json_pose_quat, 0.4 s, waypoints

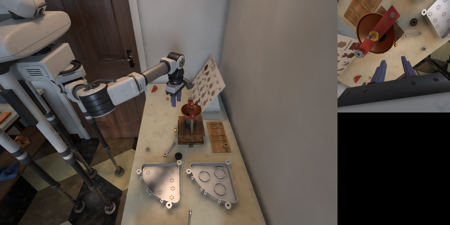R 724 6 252, -1 -1 -100, -53 -85 1, 41. Base. Camera 720 -667 786, -4 74 -67, 100 1 -5
{"arm": {"position": [0.724, 0.006, 0.252], "rotation": [0.004, 0.962, -0.274, -0.002], "gripper": 0.041}, "base": [0.000, 0.000, 0.000]}

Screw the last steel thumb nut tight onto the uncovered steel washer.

{"arm": {"position": [0.671, -0.031, 0.194], "rotation": [0.004, 1.000, -0.029, -0.003]}}
